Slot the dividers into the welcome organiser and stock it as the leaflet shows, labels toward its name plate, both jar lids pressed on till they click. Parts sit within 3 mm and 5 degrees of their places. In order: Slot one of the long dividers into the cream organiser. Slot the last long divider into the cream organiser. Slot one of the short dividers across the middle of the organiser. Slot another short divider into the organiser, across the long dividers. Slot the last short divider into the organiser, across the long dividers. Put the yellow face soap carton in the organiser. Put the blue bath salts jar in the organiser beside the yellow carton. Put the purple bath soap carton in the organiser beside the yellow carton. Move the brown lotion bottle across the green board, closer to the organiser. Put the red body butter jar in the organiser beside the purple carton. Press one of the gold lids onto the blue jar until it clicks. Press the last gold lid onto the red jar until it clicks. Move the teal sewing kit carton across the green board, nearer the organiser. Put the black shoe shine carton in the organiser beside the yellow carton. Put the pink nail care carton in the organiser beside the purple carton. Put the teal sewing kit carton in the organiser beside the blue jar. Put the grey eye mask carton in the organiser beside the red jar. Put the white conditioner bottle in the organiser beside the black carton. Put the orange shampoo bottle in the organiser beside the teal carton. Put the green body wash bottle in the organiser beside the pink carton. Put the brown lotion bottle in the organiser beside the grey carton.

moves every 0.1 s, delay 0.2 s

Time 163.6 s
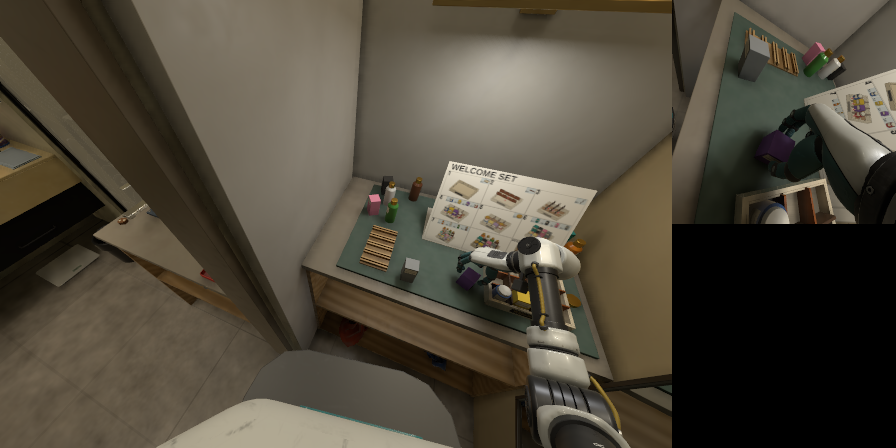C548 R612665340500600501435499576048t515515625i523578626m507577626r490540566l479539559e594619252

Rt500501500i500494500m500499500
Ri500498499m500498499
Rt500507499i500497499m500496498r500500499l500500499
Rt500511498i500496499m500495498r500500497l500500497
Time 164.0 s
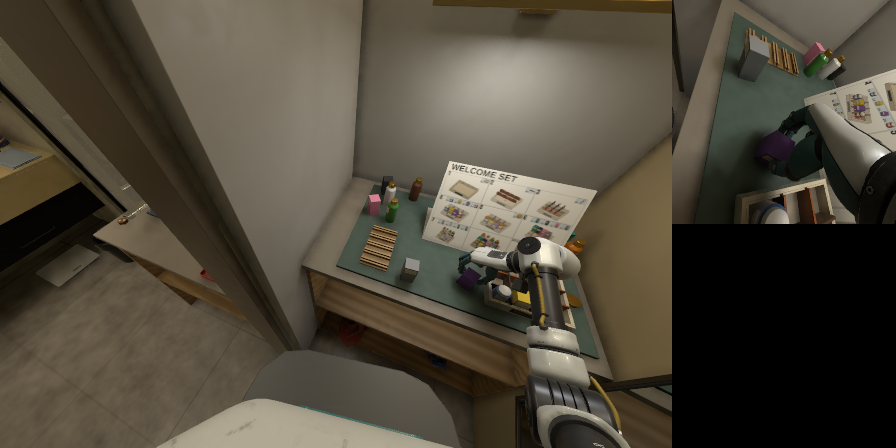C548 R612665340500600501435499576041t515517625i524572626m507572626r490540566l479539559e594619252

hold
Ri499495499m499495499r500500497l501500497
Rr500500497
Rt501509499l501501498
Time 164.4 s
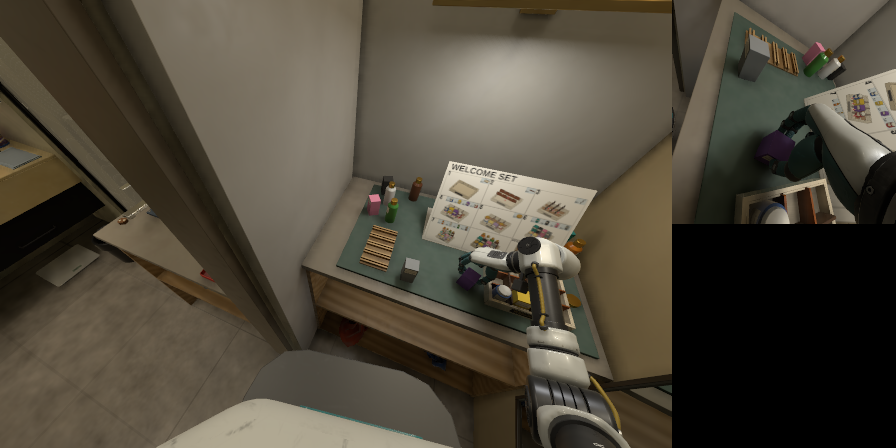C548 R612665340500600501435499576039t515518624i524572625m507572625r490540563l479539557e594619252

Rr500500497l500500498
R499497500
R499490500t501510499r500501497l500500498
R500482500500501500500
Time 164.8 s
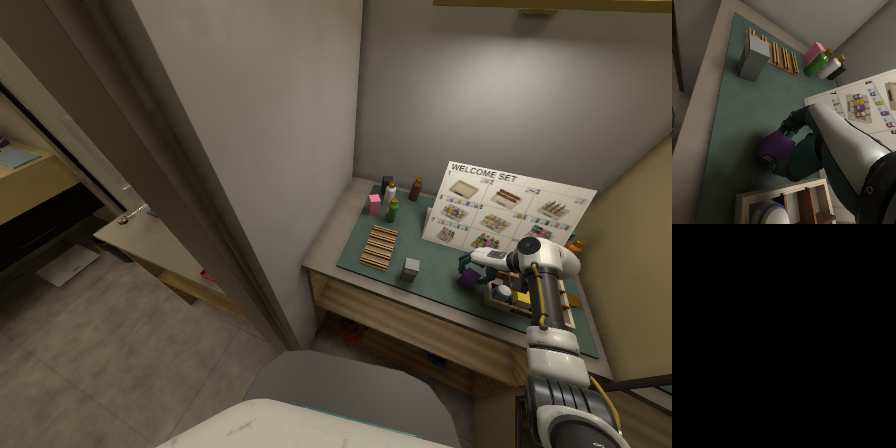C548 R612665340500600501435499576039t515518624i523572625m506572625r490540560l479540554e594619252

R506472501500506499500
R515466501500513498500r500501499l500501499
R525464501501521498500
R532466497501525498500
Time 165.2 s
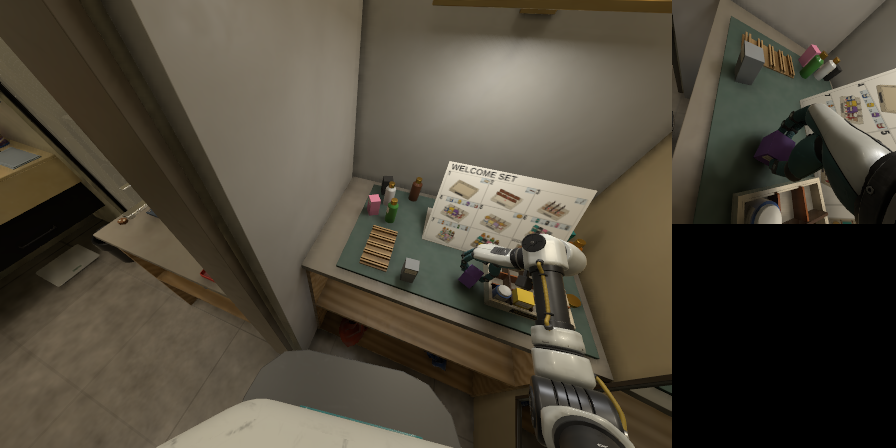C548 R613659340500600500437500578039t515518625i523572625m506571626r490541557l479540552e596618252

R538470488500527498500r500501499l500501499
R541473479499528498500
R543479471499528498500
R542484467499528499500
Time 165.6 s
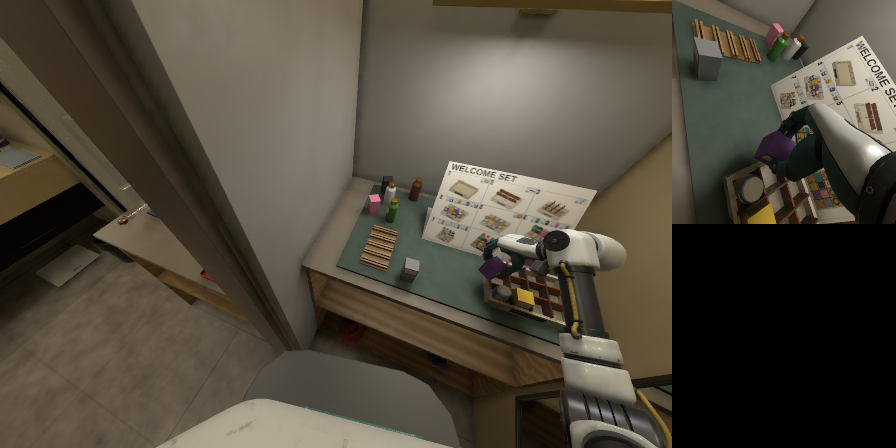C548 R625647339503600500465501594039t515518625i523572625m506571626r490542557l478541551e603614245

R541492466500528501500
R538500468501528502500
R535510471501528502500
R530518475502526502500
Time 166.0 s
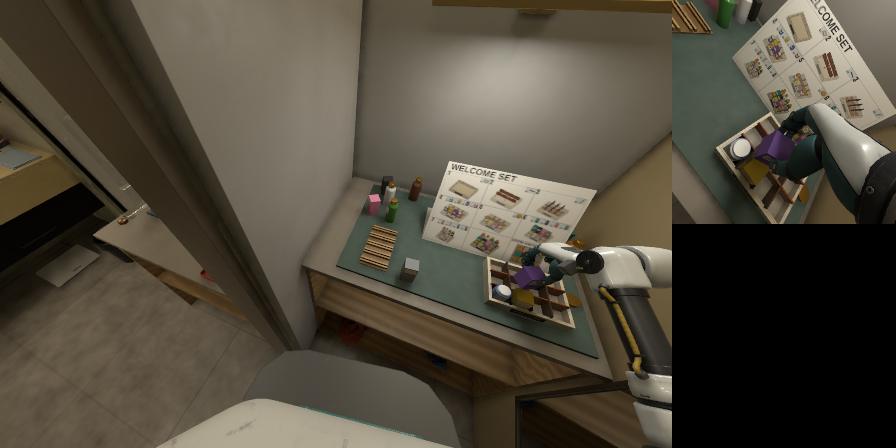C548 R644641326503600498508502600039t515518625i523572625m506571626r490542556l478542551e617601225

R520524484502518502500
R510524492501509501500
R502515498
hold
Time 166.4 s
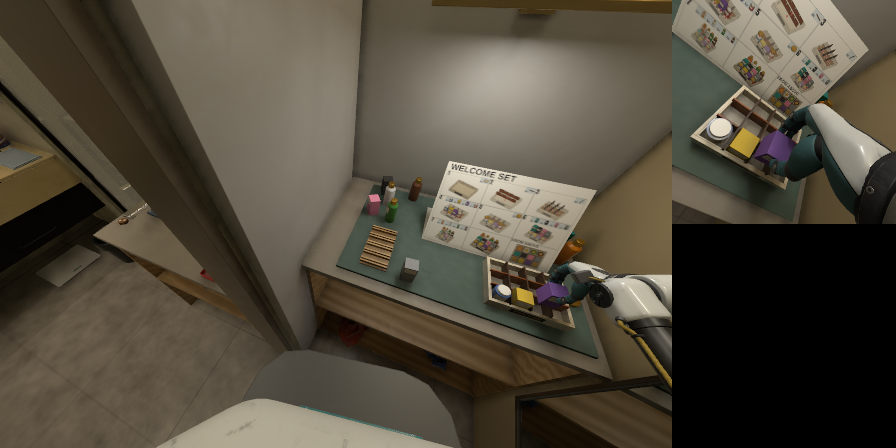C548 R655649318499600500537500593039t515518625i523572625m506571626r490542556l478542551e618599220

Rt499510499m501495499r499501500
hold
hold
R499504500500499499500
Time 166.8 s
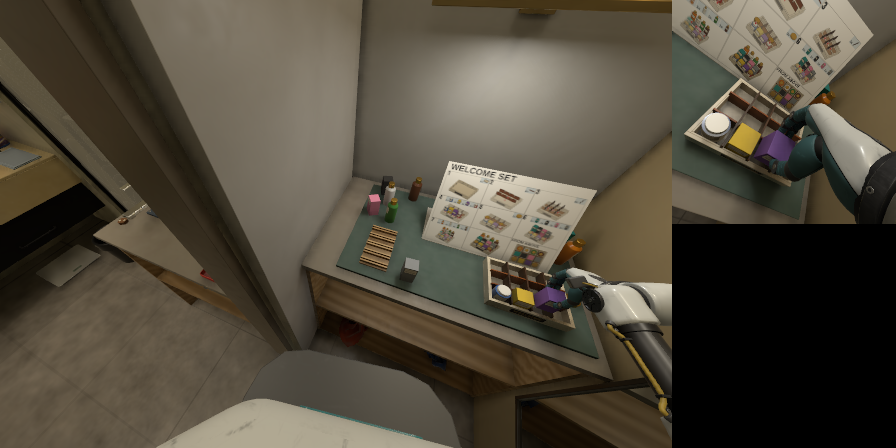C548 R655652317499600500538500593039t515518625i523571625m506571626r490542556l478542551e617601219

R499510500499499499500
R498516500499499499500t501510498
R499517500
R499516500
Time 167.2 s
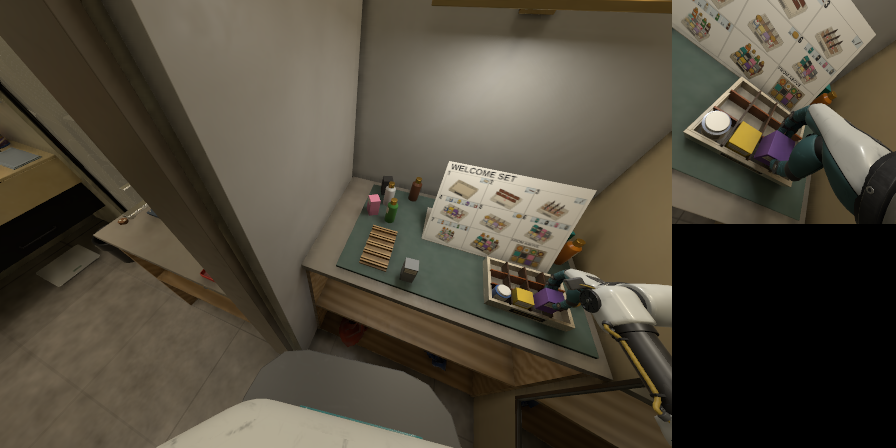C548 R655655317500600499537501593039t514518625i524571625m507572626r490543556l478542551e615604221

R499513500
R498510500
R498508500
R499503500
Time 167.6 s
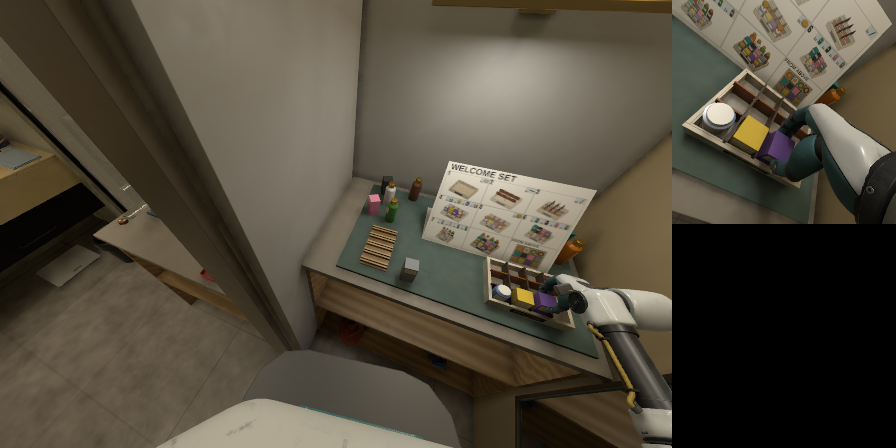C548 R656661317501600499536501593039t514518624i524571625m507572626r490543556l478542551e612607222

Rt502510498m499494498
hold
hold
hold
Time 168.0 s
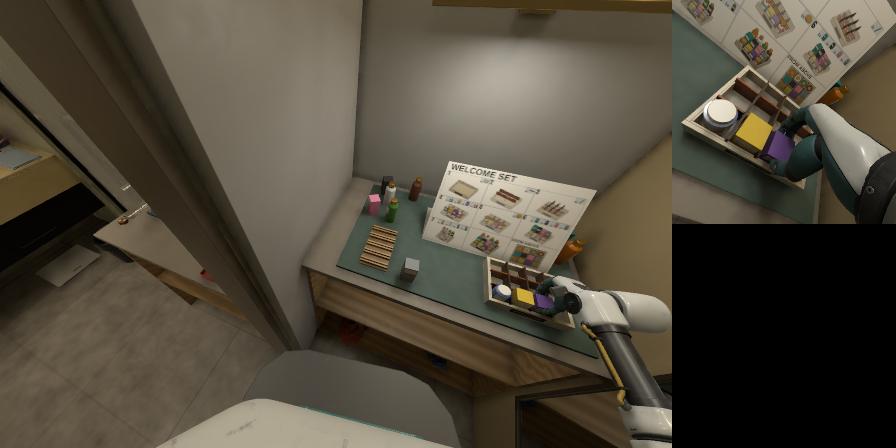C548 R656663317501600499536501593039t515518624i524571625m507571626r490543556l478542551e611609223

Rt500507499i500497499m500497499
R499499499t500502500i500499500m500499500
Rt500499500i500501500m500501500
Rt500497500i500503500m500503500
Rt500495500i500505500m500505500
Rt500493500i500509500m500510500r500498503l501498504
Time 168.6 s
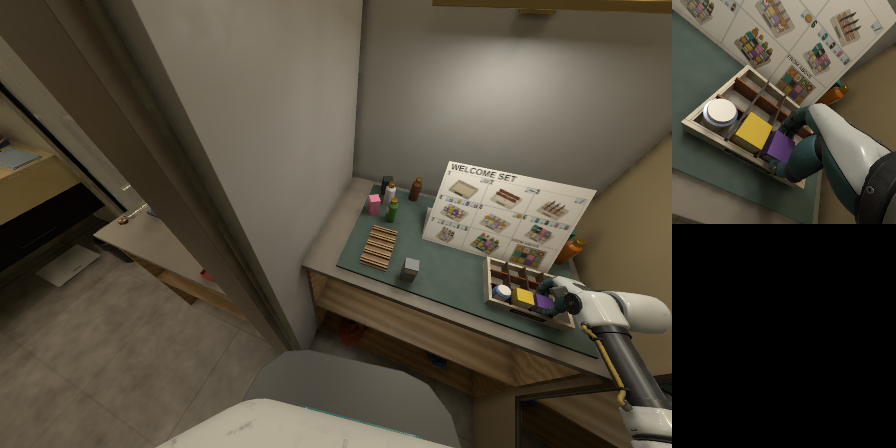C548 R656663317501600499536501593041t516516624i524573625m506572626r490543556l478542551e611609223

Rt500497500m500508500r501497504l500499503
Rm500504500r500498507l501498506
hold
Rr500500504l500500503
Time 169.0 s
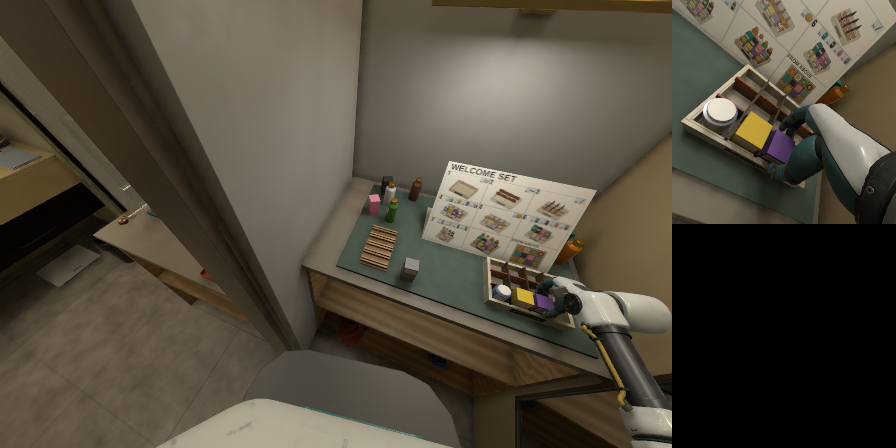C548 R656663317501600499536501593056t515511624i524581625m506582626r490540560l478540554e611609223

Rl500500502
Rr500500502
R499497500t500501500
R498490500
R498480501l500500501
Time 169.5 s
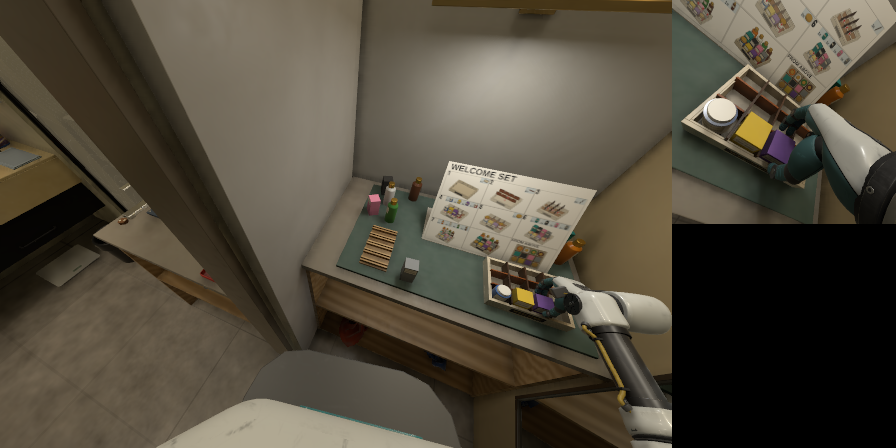C548 R656663317501600499536501593056t515511624i524582625m506582626r490540565l478539559e611609223

R495469506500501499500
R490462513500503499500
R482461524500505499500
R475464533499507499500l501500500
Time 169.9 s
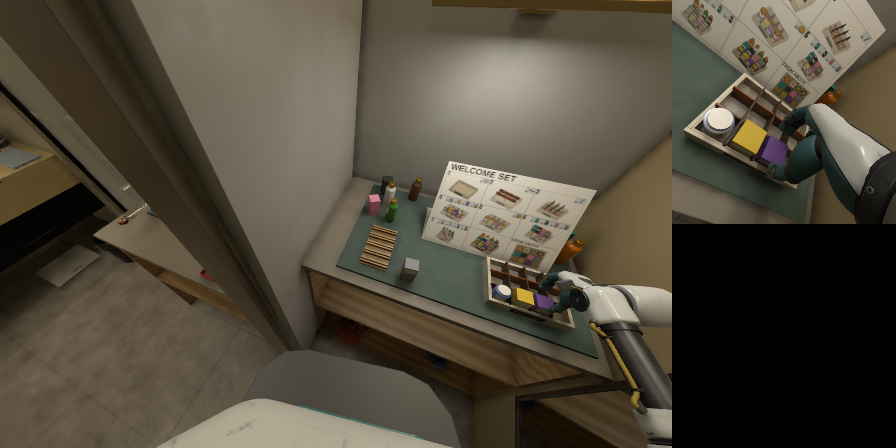C548 R654653320501600499538500592055t515512624i524582625m506582626r490540566l478539560e614605223

R471467539499508499500
R470467541499509499500
R471467540498509499500
R471465539497509499500
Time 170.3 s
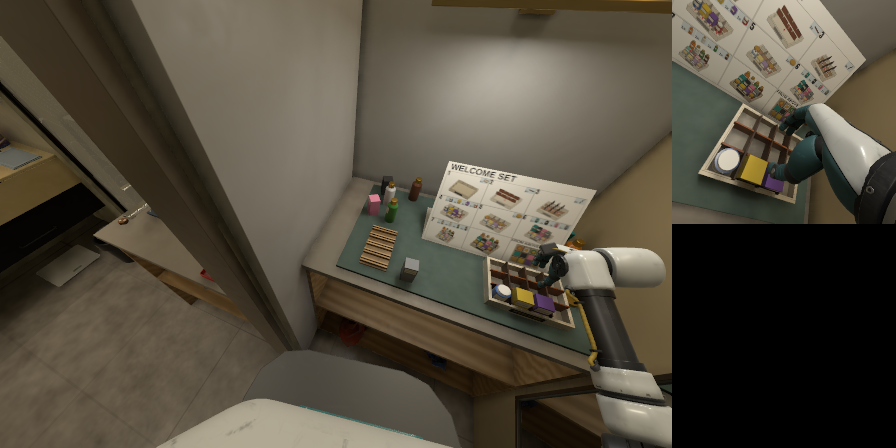C548 R644640333502600498548500588055t515512624i524582625m506582626r490540566l479539560e604614240

R472463537497508499500
R473462536497508500500
R475461534496509500500
R475459533496509500500
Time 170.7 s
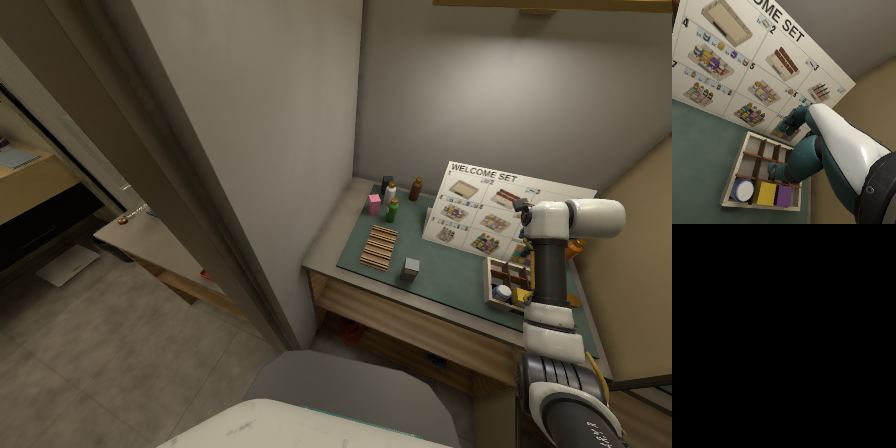C548 R635628346503600495557503582055t515512624i524582625m506582626r490540566l479539560e593616260

R475457532496508501500
R476456532496508501500
R477456531495509501500
R477456530495509502500
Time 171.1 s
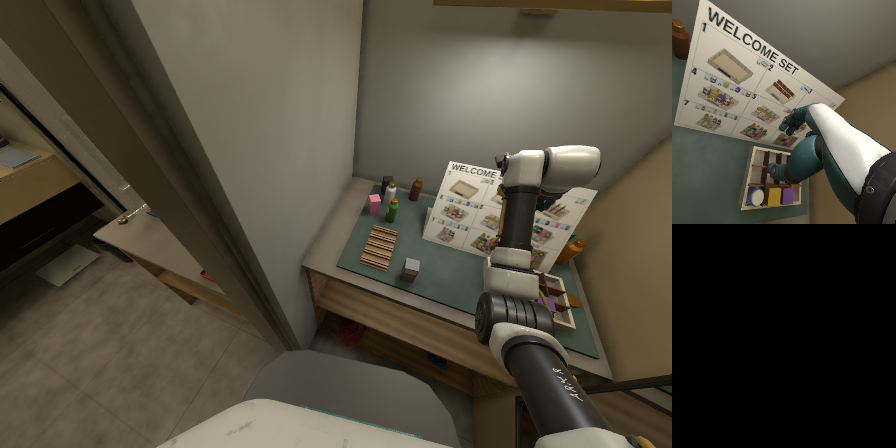C548 R624610361500599488567509574055t515512624i524582625m506582626r490540566l479539560e578602288

R477456529496508502500
R479457527497507502500
R482465521497506501500
R487473515498505501500
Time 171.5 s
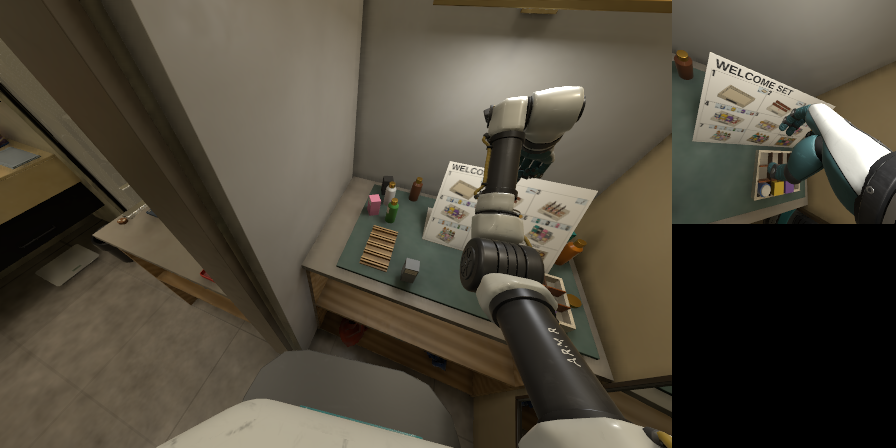C549 R616596371496598483574515566055t515512624i524582625m506582626r490540566l479539560e572587299

R492485507
R497493502
R499499499500500500500
hold
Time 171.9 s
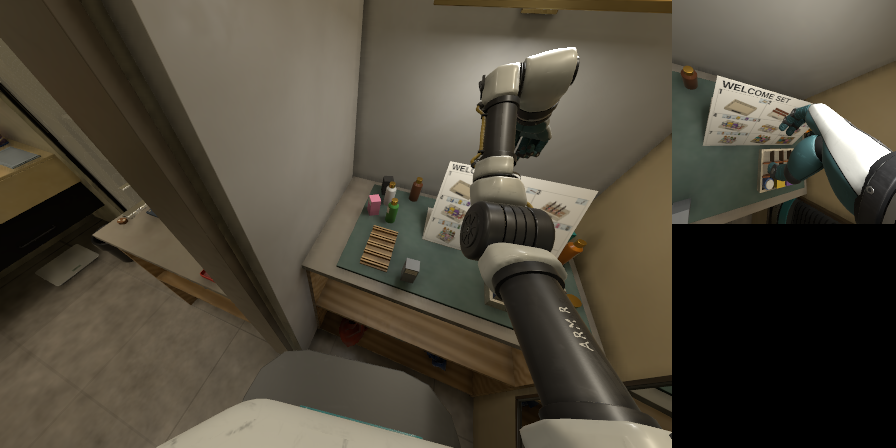C549 R612587377493598481577517561055t515512624i524582625m506582626r490540566l479539560e568571305

hold
B501498503
B502493513
B504486527
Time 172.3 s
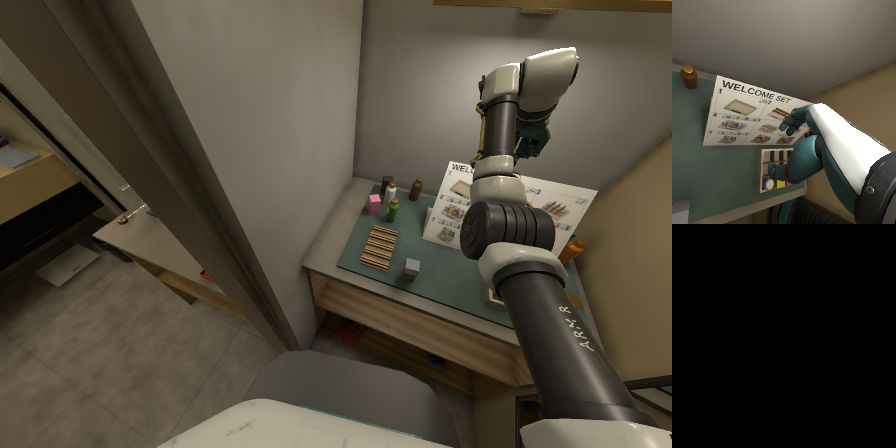C548 R612587377493598480577518561055t515512624i524582625m506582626r490540566l479539560e568571306

B507478540
B510471552
B512466562
B513462569
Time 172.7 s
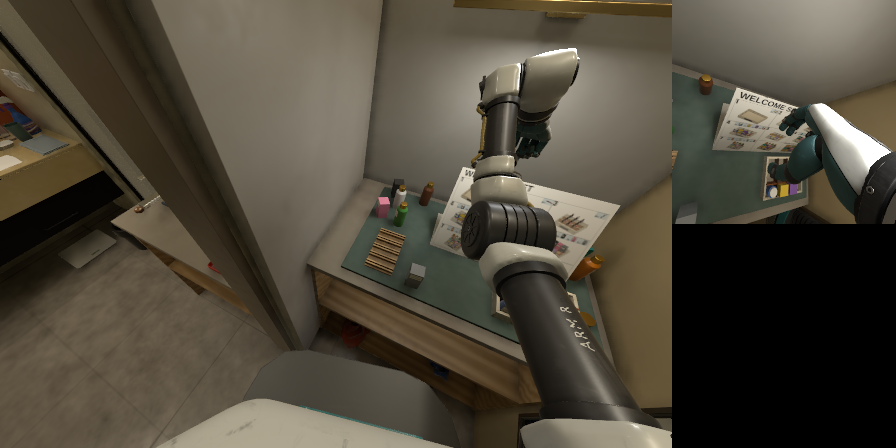C548 R613587377493598481577517561055t515512624i524582625m506582626r490540566l479539560e570571306

B514460573
B515459575
B515461574
B514462570
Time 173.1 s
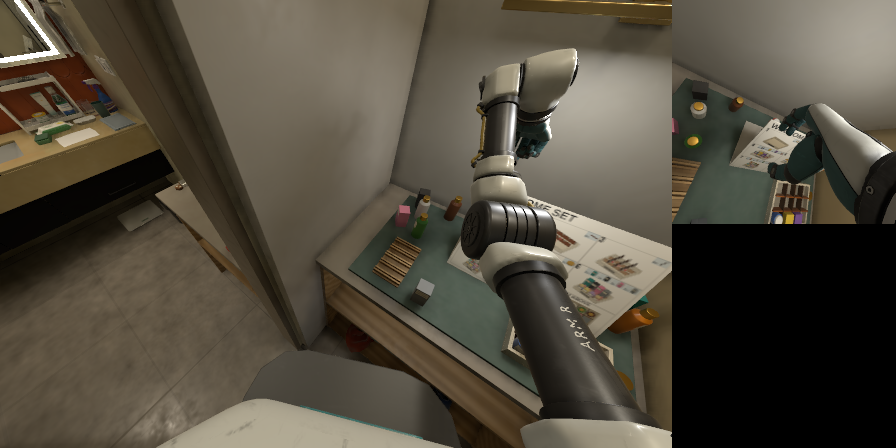C548 R612587377493598480577518561055t515512624i524582625m506582626r490540566l479539560e568571306

B512467562
B510471553
B507478540
B505485527
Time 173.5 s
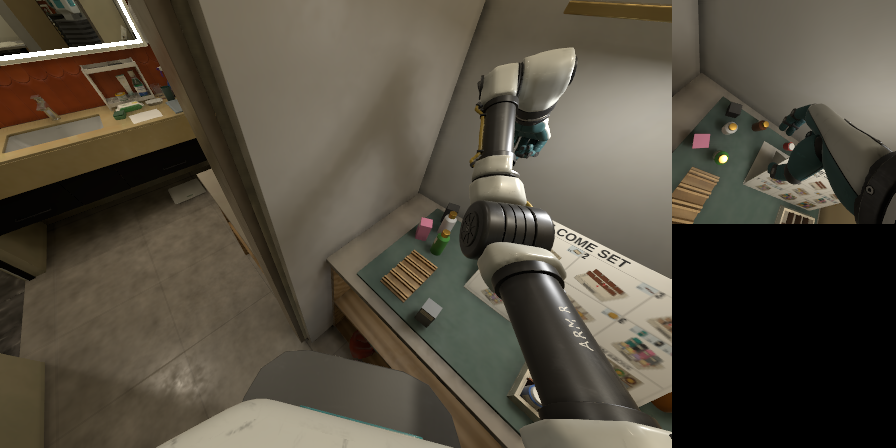C549 R612587377493598480577518561055t515512624i524582625m506582626r490540566l479539560e567571304

B502493513
hold
R497497498
hold
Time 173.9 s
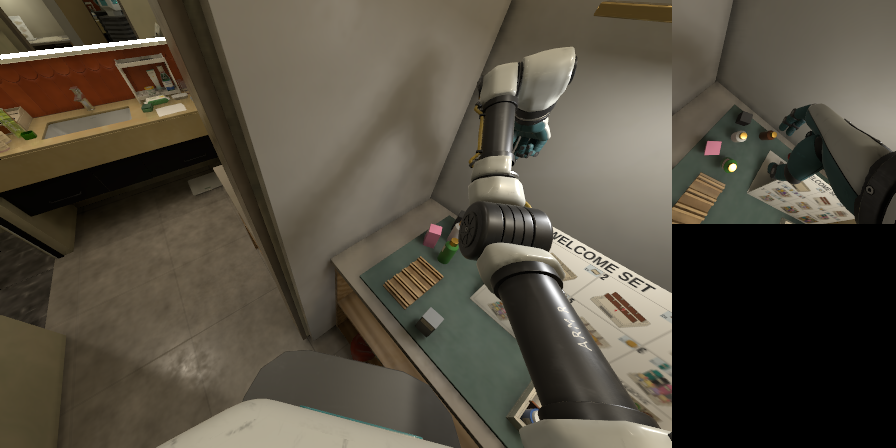C549 R611587377493598480577518561055t515512624i524582625m506582626r490540566l479539560e566571305

hold
hold
hold
hold
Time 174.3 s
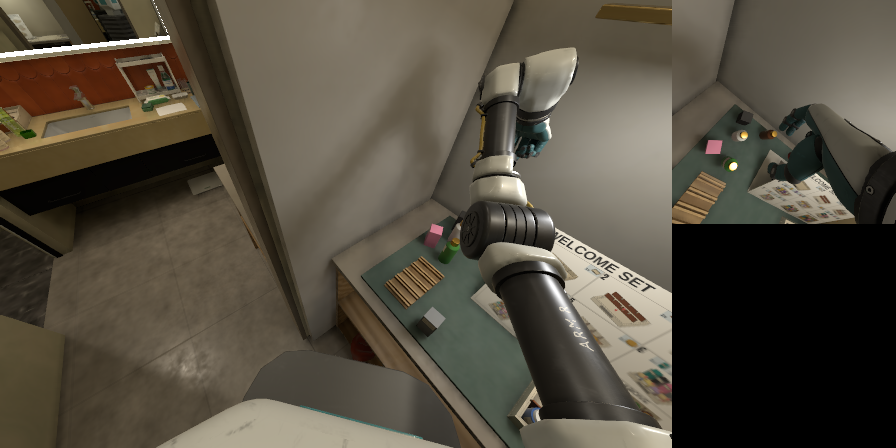C548 R612587377493598480577518561055t515512624i524582625m506582626r490540566l479539560e568571306

hold
hold
hold
hold
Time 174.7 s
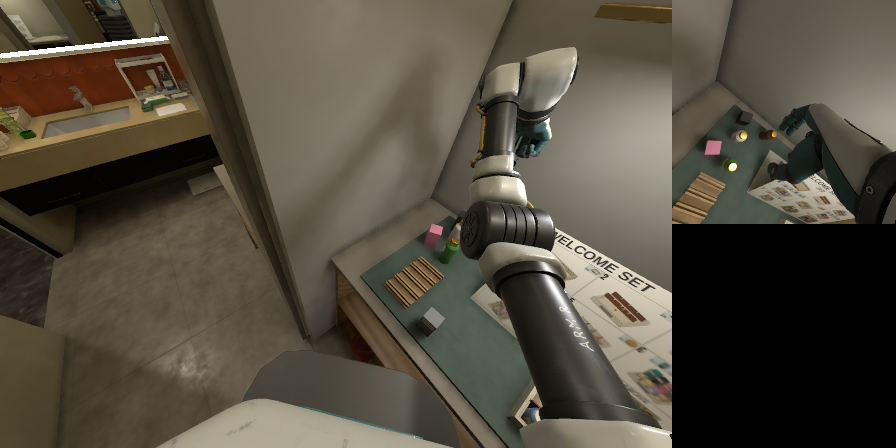C549 R612587377493598481577518561055t515512624i524582625m506582626r490540566l479539560e568571306

R499501499
R499505499e501506500
R499511499e501513501
R498518499e501521501
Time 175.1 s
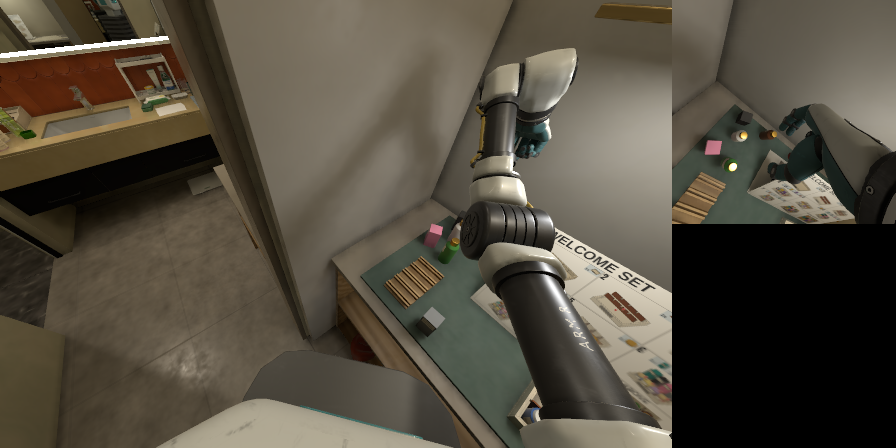C549 R612588377493598480577518561055t515512624i524582625m506582626r490540566l479539560e568571306

R498522499e501525501
R499526499e501527501
R499525499e501526501
R499522499e501524501
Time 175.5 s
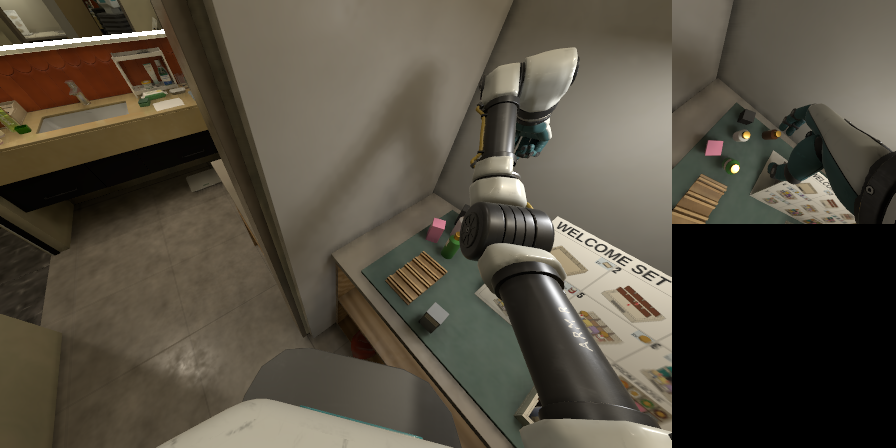C549 R612588376493598481577518561055t515512624i524582625m506582626r490540566l479539560e568571305

R498518499500500500500e501521502
R498517498e501521502
R498517498e501521502
R499516499e502520503
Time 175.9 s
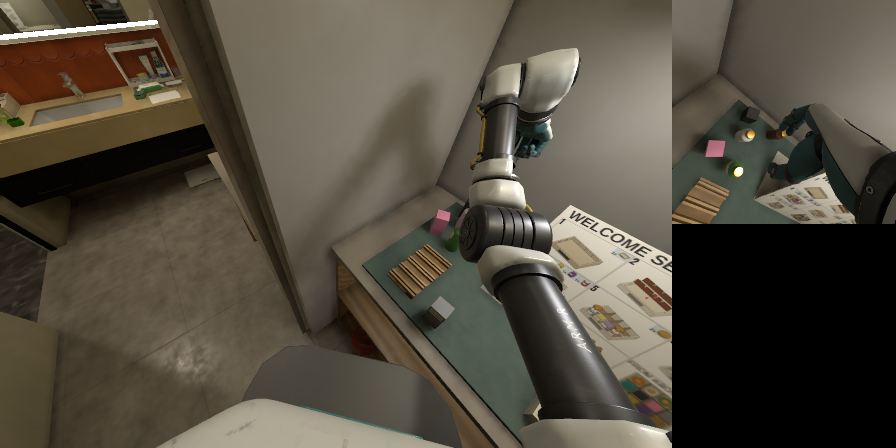C550 R612589375493598480577518561055t515512624i524582625m506582626r490540566l479539560e568573304

R499518499e502522503
R499519499e502524503
R499519499e502524503
R499517499e502523504
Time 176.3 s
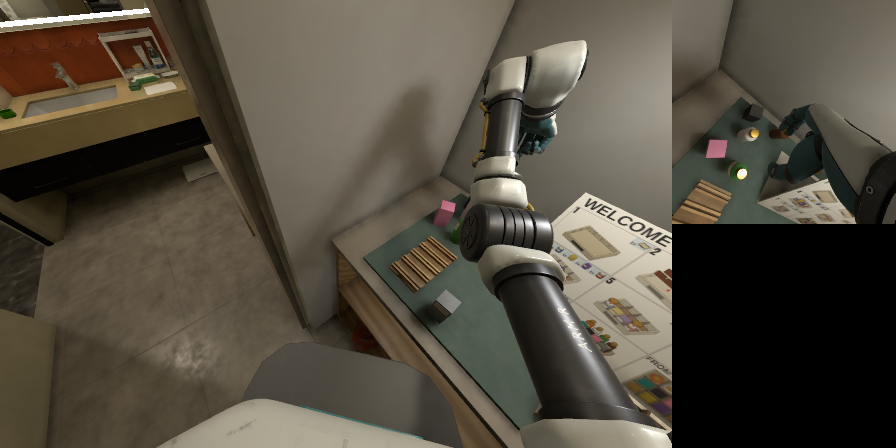C551 R611589372493598480577518561055t515512624i524582625m506582626r490540566l479539560e568573302

R498518499e502524504
R498519499e502525504
R499520499e502526504
R499520499e502526504
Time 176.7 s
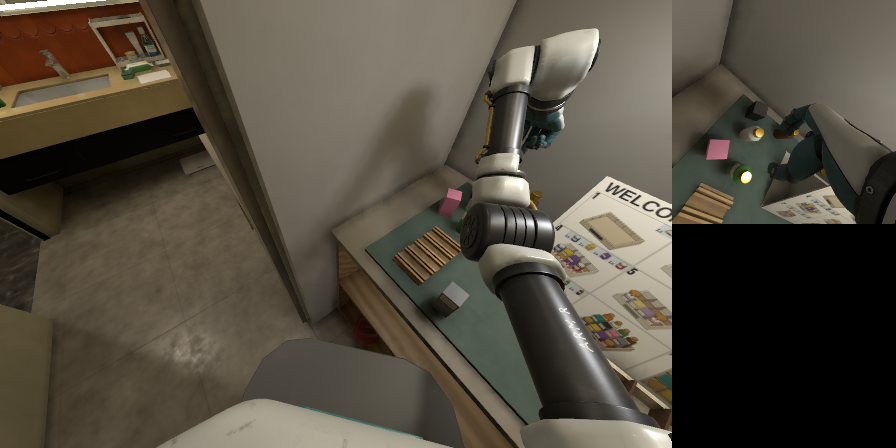C552 R611588370493598480577518561055t515512624i524582625m506582626r490540566l479539560e567574301

R499520498e502526504
R498518499e502524504
R499516499e502523505
R498514499e502523506
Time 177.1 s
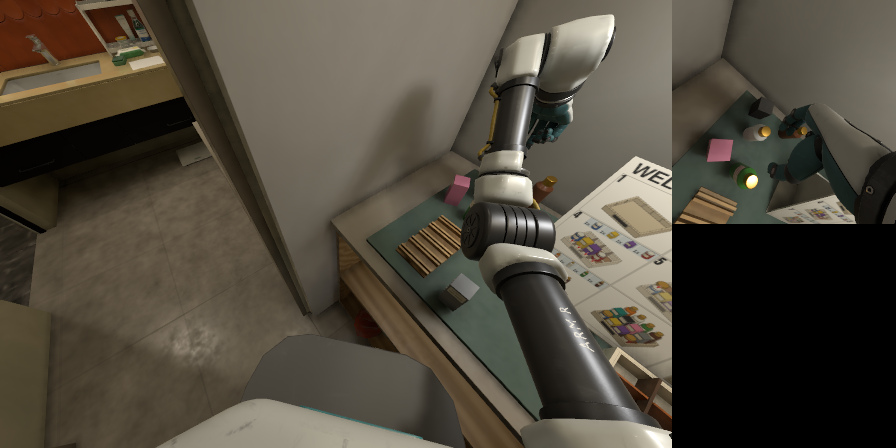C554 R610587366493598480577518561055t515512624i524582625m506582626r490540566l479539560e567576298

R499508498e502519506
hold
R499497498
hold
